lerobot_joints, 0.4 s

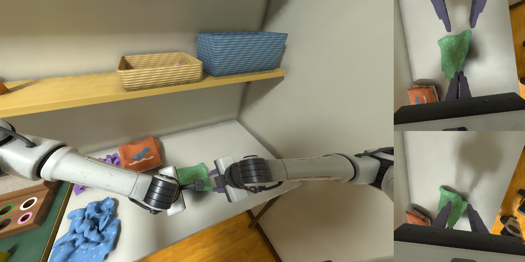R joints 60 53 -85 134 -140 76 164, 407 -140 881, 43 17 -89, -88 -13 -46, 48. L joints 93 13 -120 117 -133 66 35, 423 -2 861, 47 -13 -88, -88 -13 -45, 4. Torso joints 399. Base. Head -12 40. Camera 153 -18 1378, 75 -16 -64, -21 -98 0
{"right_j1.pos": 60.0, "right_j2.pos": 52.6, "right_j3.pos": -84.6, "right_j4.pos": 133.8, "right_j5.pos": -140.4, "right_j6.pos": 75.6, "right_j7.pos": 164.3, "right_grip.pos": 38, "left_j1.pos": 92.9, "left_j2.pos": 12.5, "left_j3.pos": -120.1, "left_j4.pos": 116.5, "left_j5.pos": -133.2, "left_j6.pos": 66.3, "left_j7.pos": 35.5, "left_grip.pos": 3, "t1.pos": 399.3, "forward.pos": 0.0, "left.pos": 0.0, "turn_left.pos": 0.0, "pan.pos": -11.9, "tilt.pos": 40.1}

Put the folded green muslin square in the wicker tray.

{"right_j1.pos": 56.6, "right_j2.pos": 50.7, "right_j3.pos": -86.4, "right_j4.pos": 132.4, "right_j5.pos": -145.5, "right_j6.pos": 74.9, "right_j7.pos": 165.8, "right_grip.pos": 38, "left_j1.pos": 92.9, "left_j2.pos": 12.5, "left_j3.pos": -120.1, "left_j4.pos": 116.5, "left_j5.pos": -133.3, "left_j6.pos": 66.4, "left_j7.pos": 35.5, "left_grip.pos": 1, "t1.pos": 399.3, "forward.pos": 0.1, "left.pos": 0.0, "turn_left.pos": 0.0, "pan.pos": -11.9, "tilt.pos": 40.1}
